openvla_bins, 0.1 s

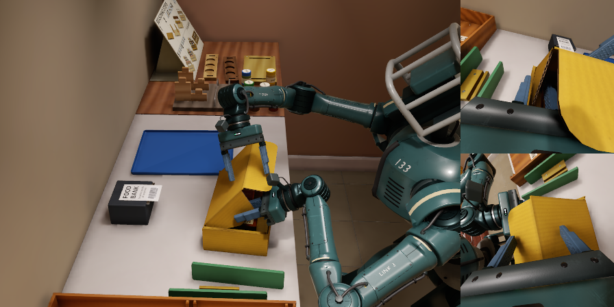R 49 52 1373, 21 98 -2, -93 21 31, 88. L 27 156 1352, -88 31 36, 13 -56 82, 26. Base. Camera 1005, -1 -84 -55

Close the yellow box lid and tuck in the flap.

128 128 128 128 128 128 203 138 126 125 128 128 128 61 128 128 128
